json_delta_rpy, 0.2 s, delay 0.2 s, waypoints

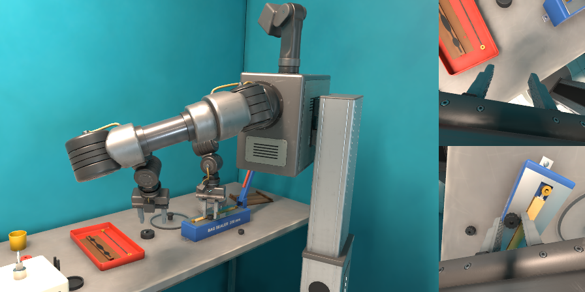R 368 -138 87, 0 0 -100, 96 29 0, 32. L 414 177 169, 20 -39 -90, -89 -46 1, 59. Base. Camera -288 1141 656, 43 -88 -20, -89 -45 4

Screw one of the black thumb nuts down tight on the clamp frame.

{"right": {"position": {"x": 0.0, "y": -0.7, "z": 0.3}, "rotation": {"roll": -0.1, "pitch": 0.0, "yaw": 49.9}, "grip": 0.00}, "left": {"position": {"x": -0.3, "y": -0.3, "z": 0.0}}}
